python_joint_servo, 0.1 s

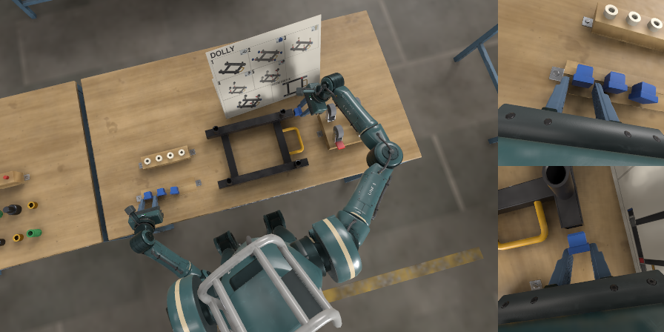R joints 76 59 -83 67 -75 78 -78, 528 -396 887, 4 34 -94, 99 -14 0, 28. L joints -2 -1 23 130 21 -88 156, 431 307 873, 69 -10 -71, -15 -99 0, 39. Torso joints 387. Base. Camera 221 -30 1990, 16 -7 -98, -40 -92 0
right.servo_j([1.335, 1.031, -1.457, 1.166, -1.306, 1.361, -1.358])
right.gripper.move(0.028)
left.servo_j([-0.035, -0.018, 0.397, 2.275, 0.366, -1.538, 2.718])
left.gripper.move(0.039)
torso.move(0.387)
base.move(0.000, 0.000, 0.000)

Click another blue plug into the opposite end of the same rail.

right.gripper.move(0.000)
left.gripper.move(0.000)
